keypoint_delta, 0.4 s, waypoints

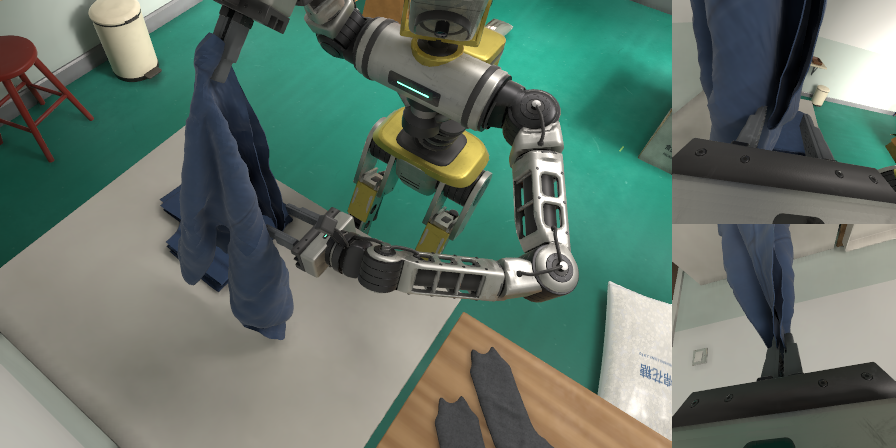R -141 405 508, -41 71 -57, 81 0 -59, 3. L -81 726 504, -78 22 58, 60 1 80, 48. Base. Camera 1052, 2 82 57, 100 -2 0

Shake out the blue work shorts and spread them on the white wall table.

R500499501504500496497501501 L479505517502501501501500501 B500500500
